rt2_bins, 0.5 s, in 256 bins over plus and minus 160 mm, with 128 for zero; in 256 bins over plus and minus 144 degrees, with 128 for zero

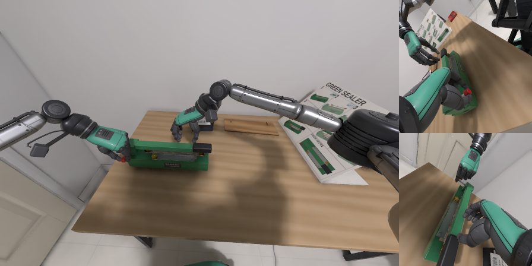R 514 -37 143, 0 1 -100, 31 95 0, 42, tips 14 18 125, 21 75 125, 4 75 125, -12 76 122, -28 78 109. L 491 193 98, 11 -2 -99, 20 98 0, 5, tips 15 -32 124, 16 -60 126, 7 -45 62, -10 -43 56, -22 -42 51. Base. Head -10 33. Camera 149 -15 489, 74 -15 -66, -17 -98 2

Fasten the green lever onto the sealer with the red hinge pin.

0 128 128 128 128 128 128 142 128 128 128 128 128 128 128 128 128 128 128 128 128 128 128 140 125 128 128 128 128 255 128 128 128 128 128 128 128 128 128 128 128 128 128 128 128 128 128 128 128 128
